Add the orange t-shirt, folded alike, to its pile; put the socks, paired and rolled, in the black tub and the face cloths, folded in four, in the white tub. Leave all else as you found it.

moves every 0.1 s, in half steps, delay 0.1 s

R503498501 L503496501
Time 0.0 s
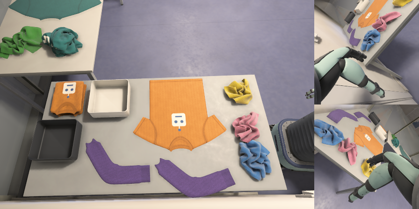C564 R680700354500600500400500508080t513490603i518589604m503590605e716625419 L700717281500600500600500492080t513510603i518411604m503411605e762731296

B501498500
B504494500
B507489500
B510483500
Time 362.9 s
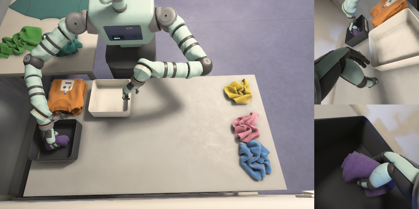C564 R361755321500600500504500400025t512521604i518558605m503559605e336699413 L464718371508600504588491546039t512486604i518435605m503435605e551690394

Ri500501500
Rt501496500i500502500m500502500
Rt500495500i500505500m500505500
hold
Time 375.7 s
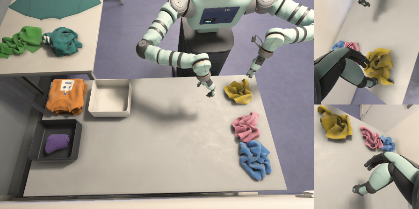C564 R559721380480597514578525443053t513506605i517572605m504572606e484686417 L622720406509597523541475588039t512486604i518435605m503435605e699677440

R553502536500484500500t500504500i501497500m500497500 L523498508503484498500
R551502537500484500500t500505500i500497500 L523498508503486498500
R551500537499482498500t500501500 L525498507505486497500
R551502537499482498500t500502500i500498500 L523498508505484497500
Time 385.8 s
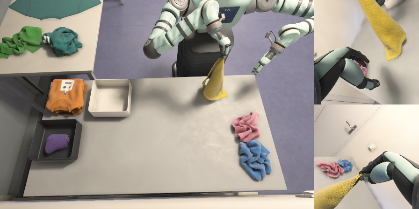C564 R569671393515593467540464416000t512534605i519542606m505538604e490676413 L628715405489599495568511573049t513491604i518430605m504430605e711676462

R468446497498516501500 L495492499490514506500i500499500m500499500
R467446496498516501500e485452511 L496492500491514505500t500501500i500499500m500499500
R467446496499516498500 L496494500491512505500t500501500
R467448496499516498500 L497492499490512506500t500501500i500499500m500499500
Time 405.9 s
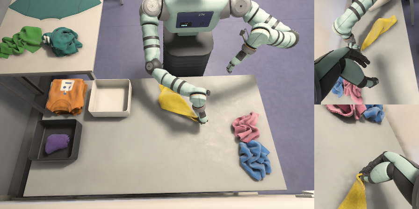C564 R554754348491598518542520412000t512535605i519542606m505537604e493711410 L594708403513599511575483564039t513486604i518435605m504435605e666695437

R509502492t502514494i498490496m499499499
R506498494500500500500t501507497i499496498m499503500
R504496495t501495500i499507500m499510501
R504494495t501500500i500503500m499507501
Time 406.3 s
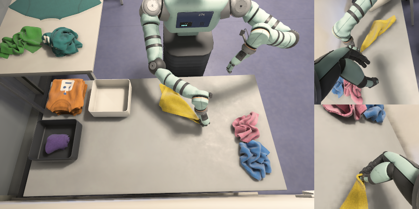C564 R556755346491598519542521412000t511534604i518543606m504540604e496710409 L594708403513599511575483564039t513486604i518435605m504435605e666695437

R503494498t502494500i499509499m499512501
R500494500t502497500i499503498m499508501
R499488503t502491499i499508497m500514501
R498480504499500498500t501496500i500504498m500509502
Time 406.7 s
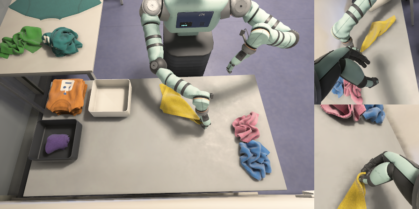C564 R557754345491598519542521412007t512530604i518551605m503548604e497709409 L594708403513599511575483564039t513486604i518435605m504435605e666695437

R496468505t500492500i500509498m500514501
R496460505497500499500m500511500
R496454505497500499500t500491500i499511500m501514499
R496450505497500499500t500495500m501509499
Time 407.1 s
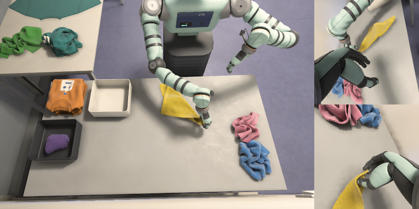C564 R557747346491598517542519412025t513523604i518560603m503562605e496708408 L594708403513599511575483564039t513486604i518435605m504435605e666695437

R496452505t500493500i499509501m501509499
R494458506499500498500i500505501m500504500
R492462507500498500500i500503501
R488466507501496502500i500500501m500498500
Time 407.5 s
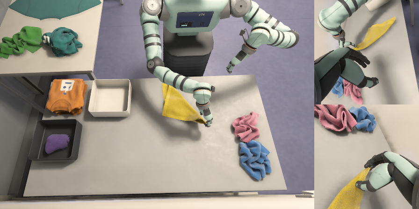C564 R556737346492598516543518412042t513516604i517569604m503572605e493705407 L594708403513599511575483564039t513486604i518435605m504435605e666695437

R483468507503496501500i500498501m500496500
R477468508503496501500t500501500i500500501m500502500
R471470510504494502500t501508499i500496500m500499500
R467470510504494502500t500499500i500496500m500496500
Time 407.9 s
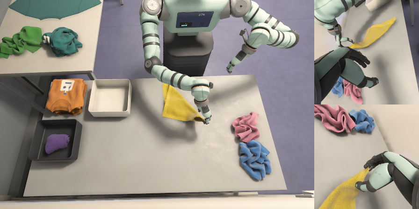C564 R552732348490598517546520413041t513516604i517568605m503571605e491703406 L594708403513599511575483564039t513486604i518435605m504435605e666695437

R460470511504496502500
R456472511504496502500m500496501
R450472513504496500500t500501500m500500501
R445472513504496500500t500499500i500501500m500497500
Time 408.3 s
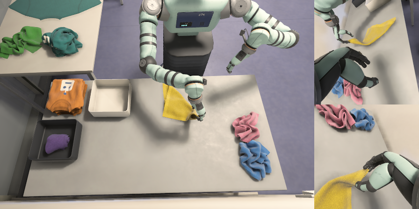C564 R542725350488597520549523416037t513515604i517564605m503567605e482702406 L594708403513599511575483564039t513486604i518435605m504435605e666695437

R441472513504496502500
R436474513504496502500
R431474516504494502500t500498500m501497500
R428476516504494502500i501502500m501498500
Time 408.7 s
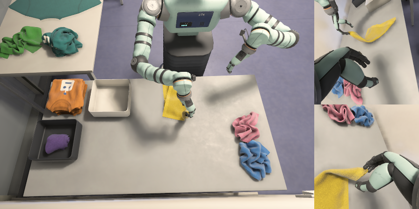C564 R528720353486597521551526418037t512515604i517564605m503565605e471700407 L594708403513599511575483564039t513486604i518435605m504435605e666695437

R424476516504496502500
R420478518504496502500i501502501
R418478517504496502500i500502501e448494518
R414480519504496502500m500501500e450494522
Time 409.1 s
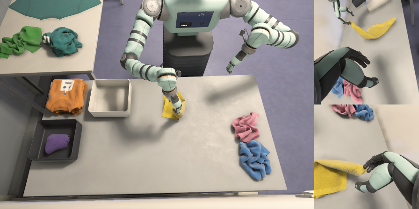C564 R511716356484596523554528420039t512514604i519566606m504564605e458698411 L594708403513599511575483564039t513486604i518435605m504435605e666695437

R412482520504496502500e446492526
R416482518504496502500i499500500e449490524
R447488512
hold
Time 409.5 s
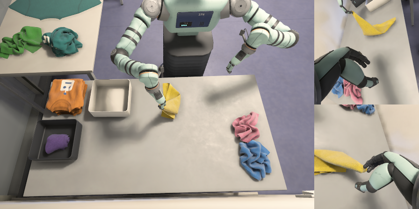C564 R495713360482595524555530422039t512514604i518567606m504565605e447697416 L594708403513599511575483564039t513486604i518435605m504435605e666695437

Ri499499499
hold
Ri500498499m499501500
hold
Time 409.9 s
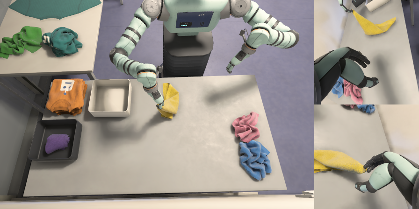C564 R495713359482595525555531422039t512514604i517567605m504565605e447696416 L594708403513599511575483564039t513486604i518435605m504435605e666695437

hold
Rm500501500
hold
hold
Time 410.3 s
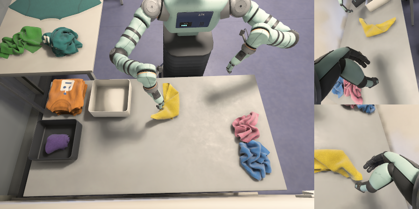C564 R495713359482595525555531422039t512514604i518565605m503566605e447696416 L594708403513599511575483564039t513486604i518435605m504435605e666695437

hold
hold
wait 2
B500499500
B503491500
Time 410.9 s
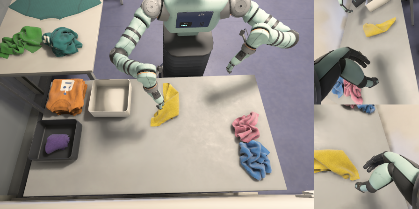C564 R495713359482595525555531422039t512514604i518565605m503566605e447696416 L594708403513599511575483564039t513486604i518435605m504435605e666695437

B508479500
B514466500
R485504497 B518455500
R487502498502500499500 B520448500
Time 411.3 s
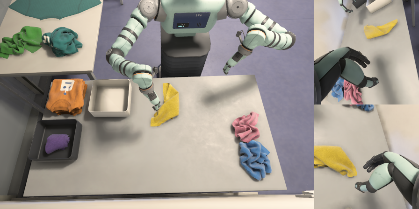C564 R485712355482595525555531422039t512514604i518565605m503566605e433697411 L584708399513599511575483564039t513486604i518435605m504435605e652695430

B521446500
R503494505 B520447500
B517454500
B514463500
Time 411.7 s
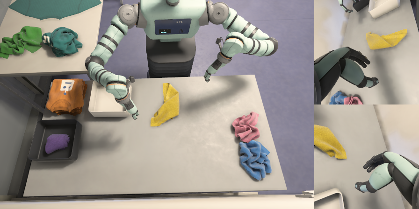C564 R460713346482595525555531423039t512514604i518565605m503566605e411696402 L559708389513598511575483564039t513486604i518435605m504435605e630695422

B510475500
B504489500
hold
hold
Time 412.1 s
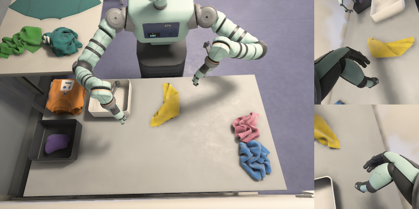C564 R451713342482595526555531423039t512514604i518565605m503566605e404696399 L550708386514598511575482564039t513486604i518435605m504435605e624695420

hold
hold
hold
hold
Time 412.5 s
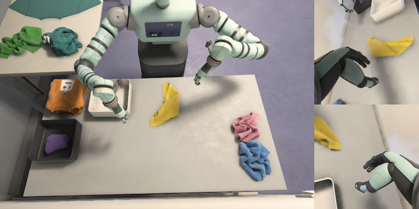C564 R452713343482595525555531423039t512514604i518565605m503566605e405696399 L551708386513599511575483564039t513486604i518435605m504435605e623695420

hold
hold
R500496512500498500500 L482510492498504501500
R498496520499496498500 L460522479499510503500
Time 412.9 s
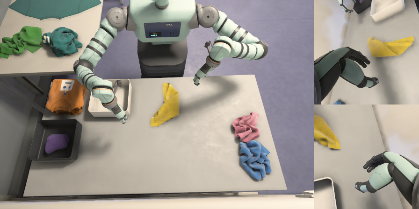C564 R452713343482595525555531423039t512514604i518565605m503566605e404696400 L551708386513599511575483564039t513486604i518435605m504435605e622696418

R496496521498494497500 L453524474498512504500
R497496523497494499500 L454524476498512504500
R500494523497494499500 L455524477498510504500e452546472
R500494523499494498500 L457524476498510504500
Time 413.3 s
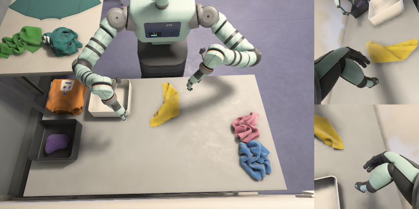C564 R451713347482596523559529425039t512514604i518565605m503566605e401697402 L541714380512599509581485557039t513486604i518435605m504435605e613705412

R499496522499494498500 L457526476498512504500
R499494522499494498500 L456526475496512505500
R500494523499494498500 L456524475496510505500
R500496523499494498500 L457524476498510504500
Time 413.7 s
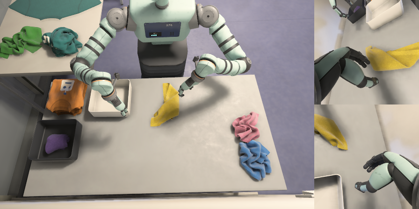C564 R451712351482596521563527427039t512514604i518565605m503566605e398697405 L531721374509599507586488550039t513486604i518435605m504435605e603712408

R497496523499494498500 L457524476498512504500e448538490
R499494522499494498500 L457526476498512504500
R500494523499494498500 L457526476498510504500
R500494523499494498500 L457524476496510505500
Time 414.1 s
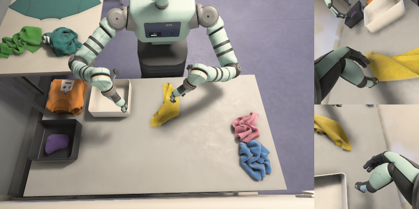C564 R451712355482597519566526430039t512514604i518565605m503566605e396698407 L522726369508600506590491543039t513486604i518435605m504435605e594718406

R499494522499496498500e495510507 L457524476496510505500
R499494522499496498500 L457524476498512504500
R501496522499494498500 L457524476498512504500
R501496522499494498500 L457524476496510505500e449518499
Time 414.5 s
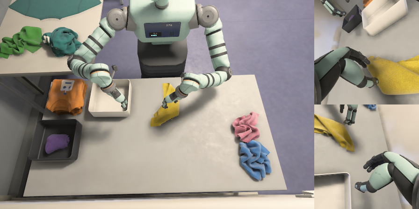C564 R450711360483597517569524432039t512514604i518565605m503566605e393699410 L511733362505600504594494535039t513486604i518435605m504435605e582723404

R500494523499494498500 L458524475496510505500e449516499
R499494522497494499500 L457524476498510504500e450508497
R500494521497494499500 L457524476498510504500
R500496523499494498500 L458524475496512505500
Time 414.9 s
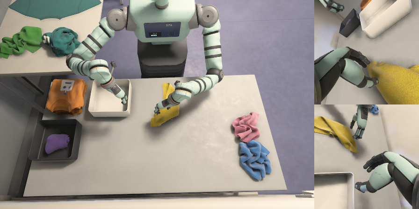C564 R450711365483597514573522435039t512514604i518565605m503566605e391699412 L501739357503600502596497527039t513486604i518435605m504435605e571725403

R500496523499494498500 L458524475496512505500
R500494521499494498500 L460522479498510504500
R501494513 L477512488e481490490
hold
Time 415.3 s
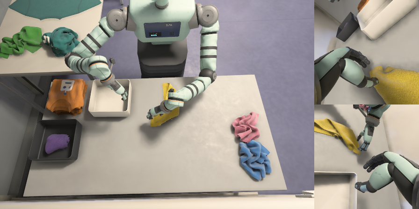C564 R450710369484598513576521438039t512514604i518565605m503566605e389699415 L492745351500600501598500519039t513486604i518435605m504435605e564724402

L503496501498500501500
hold
hold
hold
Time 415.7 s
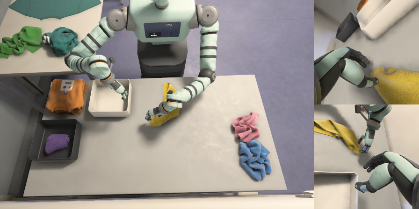C564 R450710369484598513576521438039t512514604i518565605m503566605e389699414 L491745351500600500598500519039t513486604i518435605m504435605e564724402

hold
R504498502
hold
R504496502
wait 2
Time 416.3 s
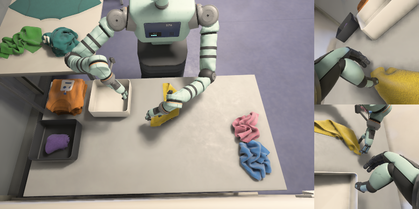C564 R450710369484598513576521438039t512514604i518565605m503566605e389699414 L491745351500600500598500519039t513486604i518435605m504435605e564724402

L495510499500504500500
L489522493500506500500e488492495
L489524493500508500500e494486490
L492522493498508501500e493490492
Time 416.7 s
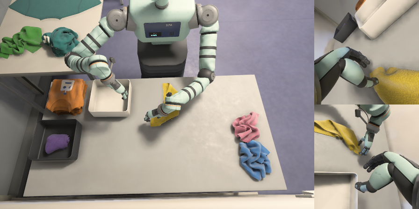C564 R450710369484598513576521438039t512514604i518565605m503566605e389699414 L489750350500600500599500515039t513486604i518435605m504435605e563722401

L495522496498506501500e492494498
L497520499500506500500e494494497
L499518503e498496497
L501518502e501500497
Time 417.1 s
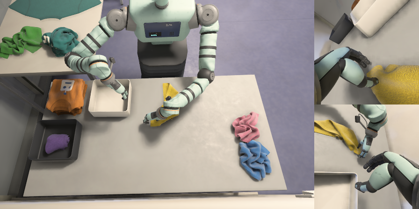C564 R450710369484598513576521438039t512514604i518565605m503566605e389699414 L488755349500600500599500511039t513486604i518435605m504435605e562721400

L503514501e498500501
L501510502
L502504503
hold
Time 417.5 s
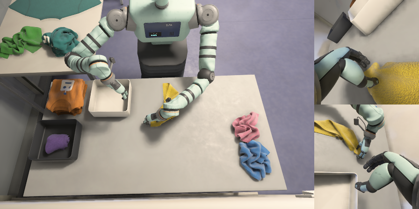C564 R450710369484598513576521438039t512514604i518565605m503566605e389699414 L488757349500600500599500511039t512487604i518435605m504435605e562722400

Lt500498500i500503500m500503500
Lt501497500i500502500m500501500
Lt501492499i500505499m500503499
Lt501499500i500501500m500501500
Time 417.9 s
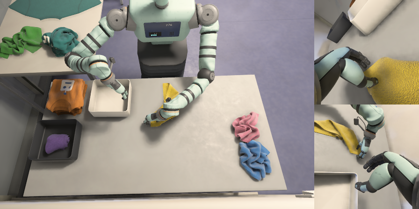C564 R450710369484598513576521438039t512514604i518565605m503566605e389699414 L488758349500600500599500511037t512486604i518437605m504436605e562722400

Lt501495500i500504500m500502500
Lt500499501i500501501
Lt500498500i500501500
Lt501491499i500505499m500503500
Lt501484497i500510498m500505499
Lt501483496m500506498
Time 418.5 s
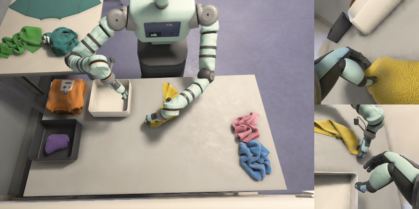C564 R450710369484598513576521438039t512514604i518565605m503566605e389699414 L488758349501600500599499511027t513481604i518442605m504439605e562722400

Lt501486497i499508498m500506499
Lt501491497i499506498m500505499
Lt501495499
Lt500495499i500505499m500503500
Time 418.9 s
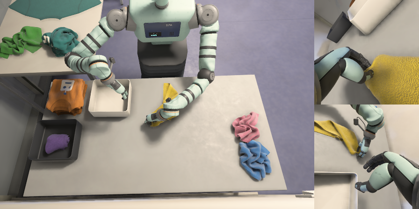C564 R450710369484598513576521438039t512514604i518565605m503566605e389699414 L488758349500600500599500511006t514466601i517450603m504446604e562722400

Lm500503500
Lt501495499i500506499m500503500
L501498502t501494498i500507498m500503499
Lm500503499
Lt500493498i500508498
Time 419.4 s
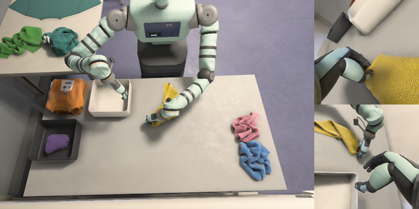C564 R450710369484598513576521438039t512514604i518565605m503566605e389699414 L488758349500600500599500511003t514466602i517450604m504450603e562722400

hold
Lm500502500
Lt501492497i499508497m500503500
hold
Lt501491497i500509497
Li500509497
Lm500502499
L502494503m500503499
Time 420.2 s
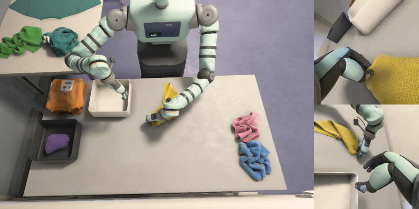C564 R450710369484598513576521438039t512514604i518565605m503566605e389699414 L488758349500600500599500511001t514465602i518451605m504452604e562722400

L506476506500498500500t501490497i499510497
L509456508500494500500
L512448509498492501500m500503499
L516448507498490501500t501489496i500511496m500504499
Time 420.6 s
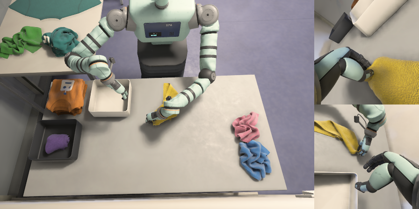C564 R450710369484598513576521438039t512514604i518565605m503566605e389699414 L489753349500600500599500513001t514465603i517451605m504452604e564721400

L518448508500490500500
L518450508503492501500
L522454506502492499500
L524454505500490500500
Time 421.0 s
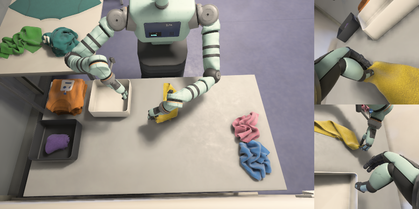C564 R450710369484598513576521438039t512514604i518565605m503566605e389699414 L493741351500600500598500521000t514465603i518452605m503453604e571717398

L524454505500490500500
L525456504500490500500
L527458503500488500500m500504498
L531458501501484502500
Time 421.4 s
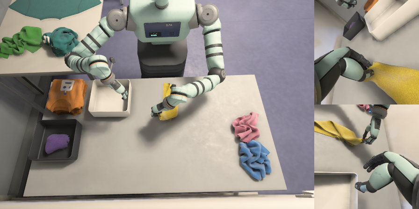C564 R450710369484598513576521438039t512514604i518565605m503566605e389699414 L498732351500600500596500529000t514465603i518452605m503453604e576713397

L535456501500482500500
L538456501500482500500
L542458501500482500500
L547460501500482500500
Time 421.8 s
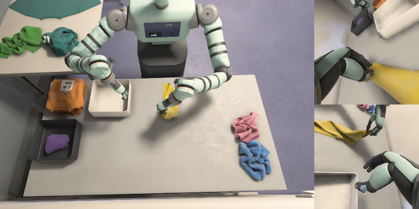C564 R450710369484598513576521438039t512514604i518565605m503566605e389699414 L504724351500600500592500540000t514465603i518452605m503453604e582710396

L547462501500482500500e530486504
L547468501500482500500
L546478499500482500500
L546486499500482500500
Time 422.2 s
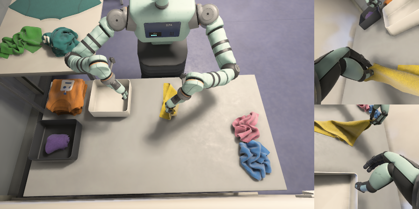C564 R450710369484598513576521438039t512514604i518565605m503566605e389699414 L516716351500600499584501554000t513465603i518452605m503453604e592706398

L546494496501482502500
L545500495499482503500
L544506493497484502500
L545512490497482502500
